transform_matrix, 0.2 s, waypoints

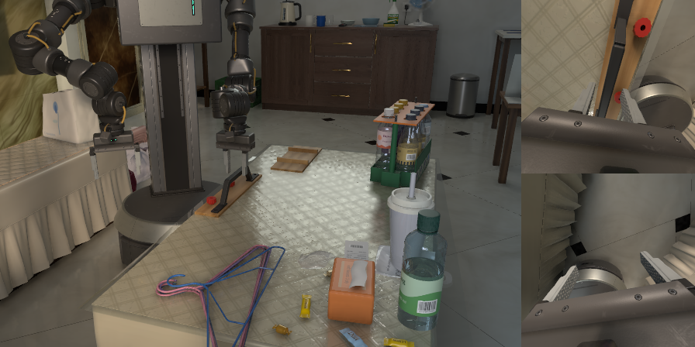R 475 -231 100, 0 0 -100, 0 -100 0, 110. L 518 122 82, -1 0 -100, -61 -79 1, 46. Base. Camera 1910 -208 584, -90 27 -34, 29 96 -1
right matrix: 1.000 0.000 0.000 0.475 0.000 -1.000 0.001 -0.231 0.000 -0.001 -1.000 0.100; gripper: 0.110
left matrix: 0.795 -0.607 -0.006 0.518 -0.607 -0.795 -0.002 0.122 -0.003 0.005 -1.000 0.082; gripper: 0.046
base: 0.000 0.000 0.000

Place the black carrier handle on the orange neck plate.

left matrix: 0.796 -0.606 -0.003 0.517 -0.606 -0.796 -0.001 0.122 -0.002 0.003 -1.000 0.073
